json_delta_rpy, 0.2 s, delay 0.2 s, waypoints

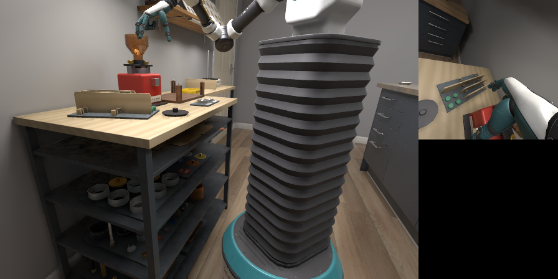R 461 -388 1137, 3 -2 -100, 100 -1 3, 96, tips 15 -13 123, 24 106 124, 6 107 125, -10 40 66, -21 39 59. Base. Camera 720 560 1025, -46 -83 -32, -88 48 2

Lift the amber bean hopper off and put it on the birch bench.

{"arm": {"position": {"x": 11.9, "y": -51.0, "z": 24.4}, "rotation": {"roll": 0.0, "pitch": -1.0, "yaw": -3.5}, "index": {"index_x": -0.1, "index_y": 0.5, "index_z": -0.3}, "middle": {"middle_x": -0.1, "middle_y": 0.2, "middle_z": 0.0}, "ring": {"ring_x": -0.1, "ring_y": 0.1, "ring_z": -0.5}, "little": {"little_x": 0.4, "little_y": 0.0, "little_z": 0.0}}, "base": {"forward": 0.1, "left": 0.0, "turn_left": 0.0}}
